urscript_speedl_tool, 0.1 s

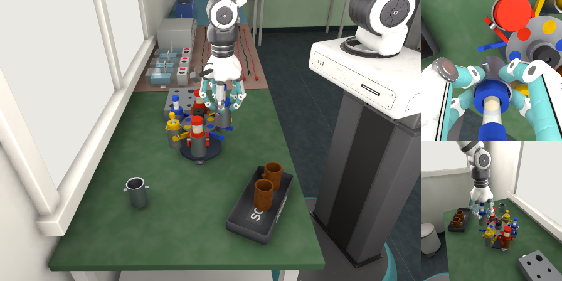R 23 427 762, 0 100 0, 16 0 99, 38, tips 0 -26 145, 26 -8 146, 16 23 146, -16 22 145, -26 -8 146. Base. Camera 615, -2 59 81, 100 3 0

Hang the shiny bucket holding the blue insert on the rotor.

speedl(in_tool([-0.002, -0.007, 0.072, 0.00, 0.08, 0.00]), a=5)
rq_move(217)
set_thumb([0.000, 0.000, 0.000])
set_index([0.000, 0.000, 0.000])
set_middle([0.000, 0.000, 0.000])
set_ring([0.000, 0.000, 0.000])
set_little([0.000, 0.000, 0.000])
set_base([0.000, 0.000, 0.00])
